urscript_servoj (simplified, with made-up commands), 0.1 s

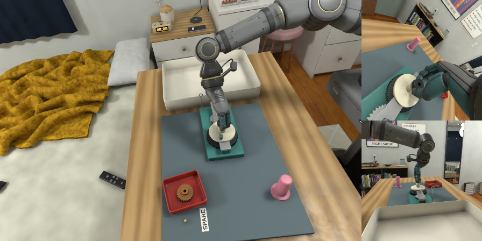R joints 27 70 52 50 -12 77 -93, 581 51 111, 0 0 -100, -9 100 0, 21, tips 13 22 104, 20 56 105, 5 57 105. Torso joints 545. Base. Camera 669 484 634, 6 -66 -75, -99 7 -14
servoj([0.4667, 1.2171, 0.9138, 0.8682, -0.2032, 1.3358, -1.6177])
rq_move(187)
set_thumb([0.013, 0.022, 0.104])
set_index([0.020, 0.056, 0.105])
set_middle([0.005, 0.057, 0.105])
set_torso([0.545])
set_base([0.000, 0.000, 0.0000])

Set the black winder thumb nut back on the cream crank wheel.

servoj([0.6406, 0.9796, 0.8676, 1.3431, -0.1050, 0.8098, -1.2061])
rq_move(233)
set_thumb([0.016, 0.050, 0.093])
set_index([0.018, 0.044, 0.101])
set_middle([0.005, 0.044, 0.100])
set_base([0.000, 0.000, 0.0003])
